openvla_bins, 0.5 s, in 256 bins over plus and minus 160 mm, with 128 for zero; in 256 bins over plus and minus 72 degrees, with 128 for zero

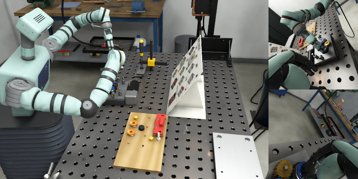R -117 -55 1395, 5 83 55, -28 -52 81, 17, tips 12 21 104, 18 52 105, 3 50 105. L -149 -243 1499, 5 83 55, -37 -50 79, 35, tips 13 -16 104, 18 -63 105, 3 -63 105. Camera 814, -5 -83 -55

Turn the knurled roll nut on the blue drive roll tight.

127 128 128 132 209 182 5 130 133 126 128 124 126 128 127 128 128 128 128 128 128 128 110 128 128 128 128 128 128 128 128 128
